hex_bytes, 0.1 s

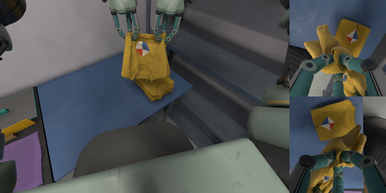R 73 209 436, -6 100 6, -6 6 -100, 5, tips 0 -9 146, 8 7 147, -10 6 147. L -61 210 445, 7 100 4, 6 -5 100, 6, tips 0 10 146, 6 -7 147, -13 -6 147. Base. Head -12 54. Camera 551, 0 82 58, 100 0 0

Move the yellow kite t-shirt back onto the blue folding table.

7D286B80C80580D8BCC9B8008008008008008008008008008327FD8058177F68C2CB4800800800800800800800800800800800800800800
